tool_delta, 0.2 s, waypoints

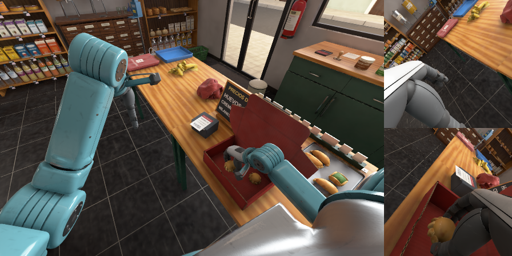R 166 582 347, 0 100 0, -36 0 93, 46, tips 15 16 124, 21 77 126, 4 77 125. L -185 305 363, 0 100 0, 43 0 -90, 96, tips 15 12 123, 21 -106 124, 4 -106 125. Base. Head -26 46. Camera 687, 0 72 70, 100 0 0

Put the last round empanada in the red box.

R500500524500500501485t501511499i500493499m500495499 L500500500 B500500500
